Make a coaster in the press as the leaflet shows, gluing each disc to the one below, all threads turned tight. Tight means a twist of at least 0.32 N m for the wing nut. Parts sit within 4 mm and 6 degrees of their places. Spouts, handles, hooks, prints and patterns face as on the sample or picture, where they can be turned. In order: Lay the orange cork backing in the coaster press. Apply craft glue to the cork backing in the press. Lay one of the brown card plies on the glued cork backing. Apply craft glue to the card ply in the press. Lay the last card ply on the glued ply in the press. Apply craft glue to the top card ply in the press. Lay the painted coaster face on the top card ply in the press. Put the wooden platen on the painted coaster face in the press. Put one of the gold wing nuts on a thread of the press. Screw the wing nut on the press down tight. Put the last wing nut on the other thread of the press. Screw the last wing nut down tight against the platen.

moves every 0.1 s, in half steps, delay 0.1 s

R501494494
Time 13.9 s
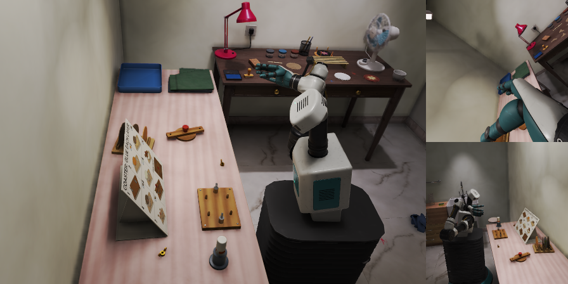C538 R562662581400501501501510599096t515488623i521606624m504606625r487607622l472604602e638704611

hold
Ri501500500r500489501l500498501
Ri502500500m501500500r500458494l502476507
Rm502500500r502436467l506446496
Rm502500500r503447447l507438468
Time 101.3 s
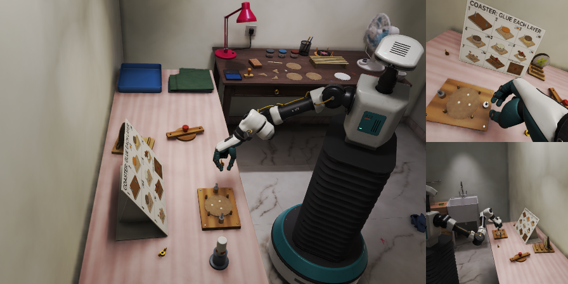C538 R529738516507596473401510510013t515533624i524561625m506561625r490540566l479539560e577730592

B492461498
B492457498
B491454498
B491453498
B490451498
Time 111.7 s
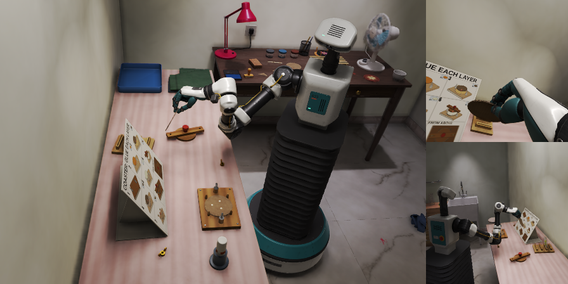C538 R482698551450586497416452525000t515542624i524552626m506554625r490542556l478542551e544737582

B514560519
B513556517
Rt507540475i493475486r500501499 B512550515
B510541512
B507529509
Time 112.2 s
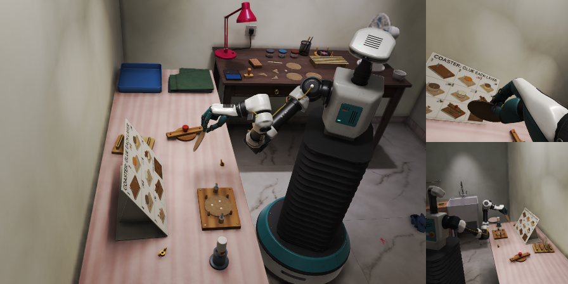C538 R512698521450586494415452519000t515542624i524552626m506554625r490542556l478542551e570736559

B503516505
hold
hold
hold
hold
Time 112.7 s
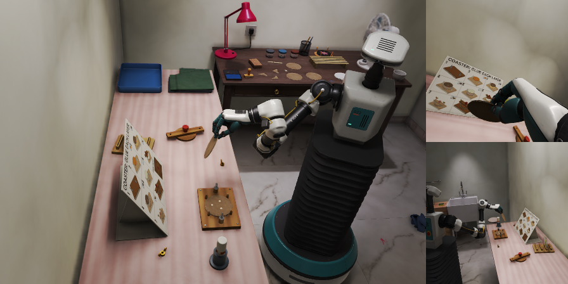C538 R519698515450586493414452518000t515542624i524552626m506554625r490543556l478542551e578736553

hold
hold
hold
hold
R504506496500500504500
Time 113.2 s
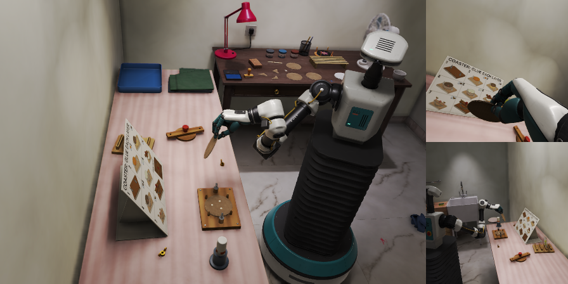C538 R520698514450586493414452518000t515542624i524552626m506554625r490543556l478542551e578736552

R511518487501500508500
R520542474502498518500
R527562462504498526500
R532580455505498533500
R536584453507496535500
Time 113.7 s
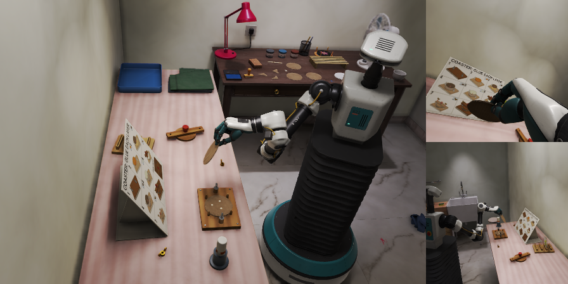C538 R522706510441581494420443517000t515542624i524552626m506554625r490543556l478542551e586745553

R538586455507492535500
R542586457509490533500
R542586459509488533500
R543588462511488531500
R541584465512486529500
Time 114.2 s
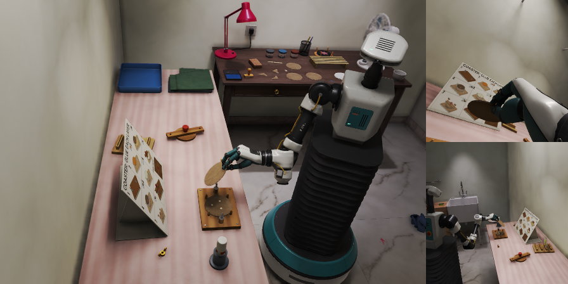C538 R530726499421561494439421508000t515542624i524552626m506554625r490543556l478542551e608761562

R539578471512486525500
R530558480509488517500
R519538490507492511500
R510514497
hold
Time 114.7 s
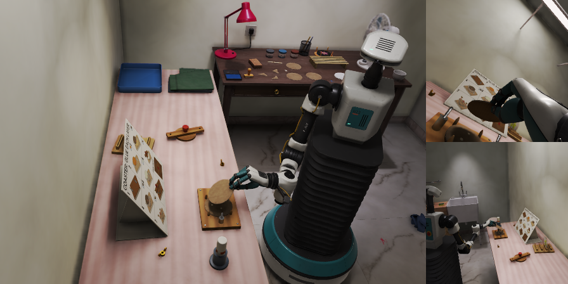C538 R538743493412546491454411496000t515542624i524552626m506554625r490543556l478542551e617765571

R502496500
hold
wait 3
R502494502
hold
hold
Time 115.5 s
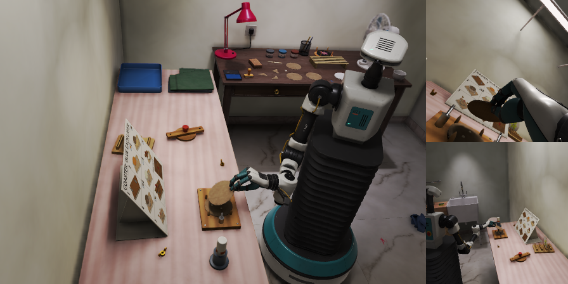C538 R538744492412546490455411495000t515542624i524552626m506554625r490543556l478542551e617766571

R502496500
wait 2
R498502500498500500500
R494510499496500500500t507539476i493474485
R488520499494500499500
R486526499494498501500
R488530499
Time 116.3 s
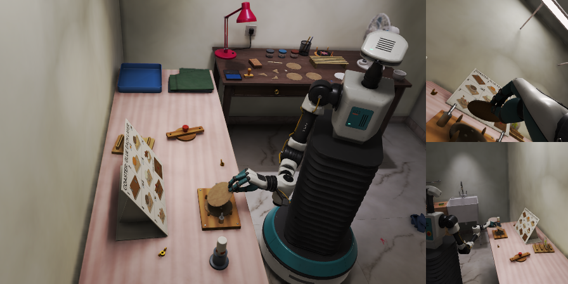C538 R536746492412546489454411497000t515542624i524552626m506553625r490543556l478542551e616765571

R494528499496500500500
R500518500
R502512500t505531484i495480490m499485492
R502506502503500492500t501511496i498493497m500495497
R500504502503500484500t500499500i500501500m500501500
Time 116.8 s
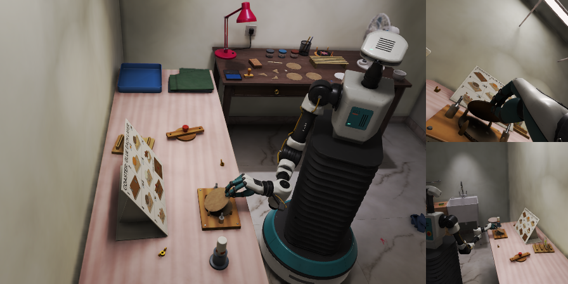C538 R534752492412545488454411499000t515542624i524552626m506554625r490543556l478542551e615765572

R498502502506498474500t500497500i500503500m500503500
R496506502507498468500t500496500i500505500m500505500
R494508501509500463500t500483499i500516500m500518500r500499504l501498504
R496508502509500463500t500483499i500517499m500515500r500499503l500499503
R498508500507500460500t500488500i500511499m500509500r500498507l501498506
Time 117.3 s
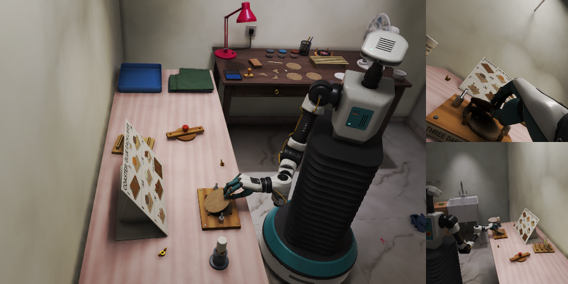C538 R534756492424564490436423494009t515535624i523559626m506560625r490542556l478541551e615765570

R500512500505500462500t500497501i500503500r500499504l500499503
R498514500503500460500t500501501l500500503
R498514502503500462500r500500502l500500502
R498510500503500468500r500500502
R502506500502500478500r500500502
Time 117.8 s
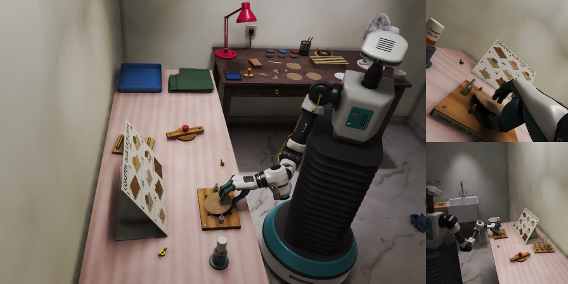C538 R533760492449586494415448491030t515524625i523569626m506569625r490541563l478540557e612763564

R504502500501500488500r500500502l501500501
R508500503l501500501
R510500503
R514502503r500500501
R516502501
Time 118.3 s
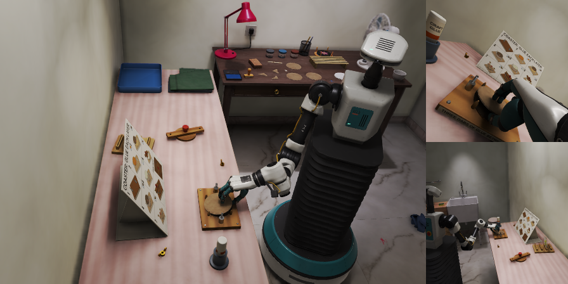C538 R534762492458591495410458490029t515525624i523569626m506569625r490541565l479539559e611762562

R518500502t500497500
R522492502500500504500
R524478504499500510500
R528460504499500516500
R530448505498500520500t500501500
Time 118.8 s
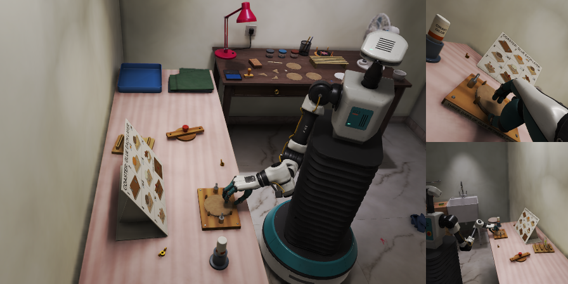C538 R539761492456590495411455490030t515524624i523569626m506569625r490541566l479540559e615763563

R528446502498500522500t500501500
R524456502498500518500
R514472501
R506486503500500504500
hold
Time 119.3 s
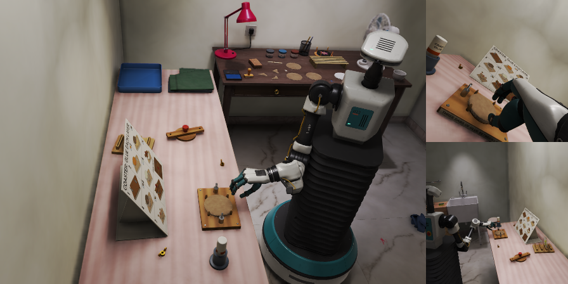C538 R544751493444582494418443491030t515524624i523569626m506569625r490541566l479540559e621764562

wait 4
R504498500
hold
hold
hold
R499496492496500498500t500494500i500506499m500506500
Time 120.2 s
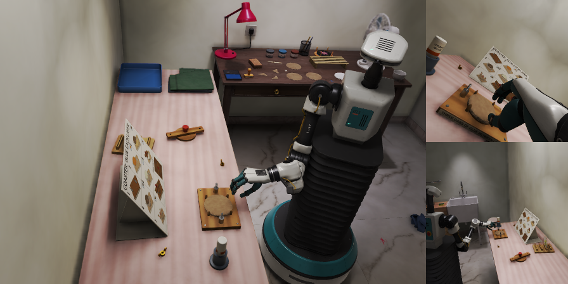C538 R544751493443582494419443491030t515524624i523569626m506569625r490541566l479540559e622764562

R494494481490500495500t500492500i500508499m500508500
R487490465483500490500i500507500
R480488450477500486500
R475484436471500483500
R474482432467498481500
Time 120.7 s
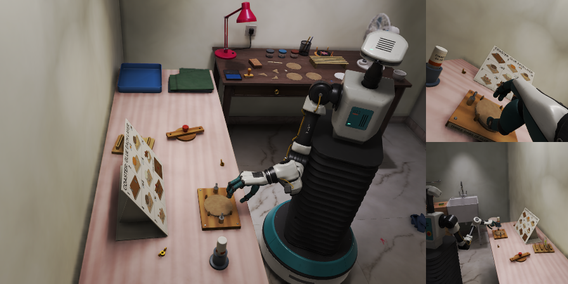C538 R541750485450585483414449497045t515517624i524577625m506577625r490541566l479540559e618762557

R474482430467498481500
R474482432468500479500
R474482432468500479500
R476480434468500479500
R475480436468498477500
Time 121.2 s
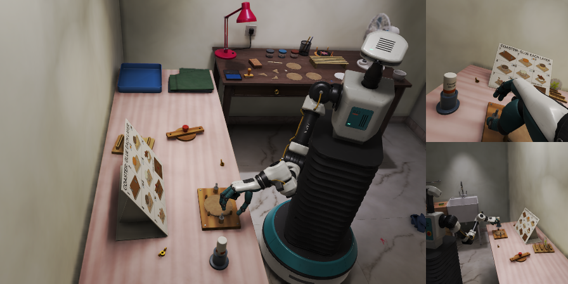C538 R534747466465585460407466509045t515517624i524577625m506577625r490541566l479540559e611754546

R475480436470498477500
R475482438470500477500
R477480438470500477500
R481480442470500477500
R482482448474500480500
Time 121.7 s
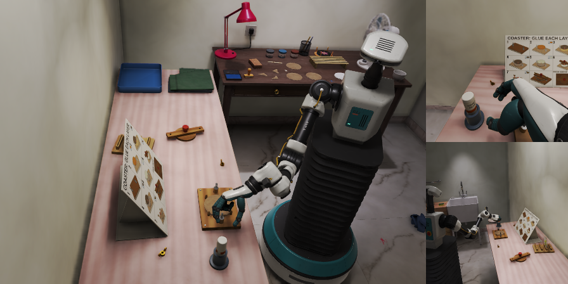C538 R529743449482577439402488514045t515517624i524577625m506577625r490541566l479540559e604745537

R487486463479500484500
R492488477487500491500
R499492490
hold
hold
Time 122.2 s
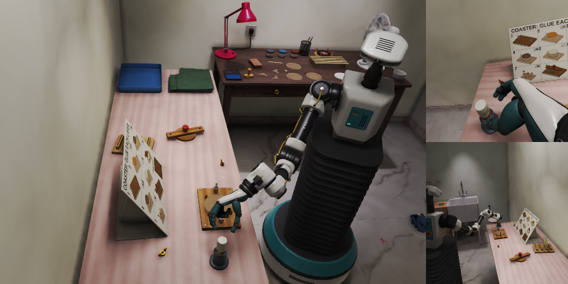C538 R526741442489571430401500515045t515517624i524577625m506577625r490541566l479540559e600739532

hold
R502500496
R501508490
R500518480
R498526474
R498526472
